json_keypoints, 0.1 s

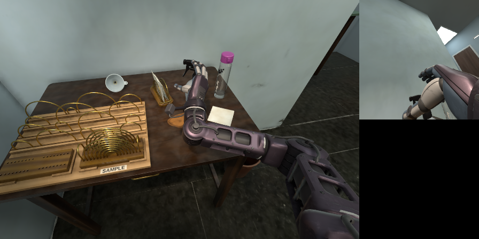R 599 -134 957, 97 23 -10, 23 -70 68, 79, tips 12 -7 104, 18 85 105, 3 85 105, -11 85 102, -23 84 88. Base. Head -12 46. Camera 130 -18 1245, 68 -14 -72, -20 -98 0
{"arm": {"points": [482.6, -161.6, 968.6, 587.2, -99.6, 923.1, 610.4, -168.9, 990.2], "thumb": [12.3, -6.9, 104.0], "index": [18.1, 84.8, 105.2], "middle": [3.5, 85.0, 105.4], "ring": [-10.6, 85.4, 101.8], "little": [-23.3, 84.2, 87.8]}, "base": [0.0, 0.0, 0.000], "head": [-0.203, 0.797]}

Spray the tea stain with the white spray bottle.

{"arm": {"points": [487.8, -153.2, 955.4, 599.6, -98.2, 918.9, 613.5, -177.7, 976.5], "thumb": [12.2, -6.9, 104.0], "middle": [3.5, 85.6, 105.5], "ring": [-10.6, 85.9, 101.7], "little": [-23.3, 85.2, 87.5]}, "base": [0.1, 0.0, 0.000], "head": [-0.201, 0.796]}
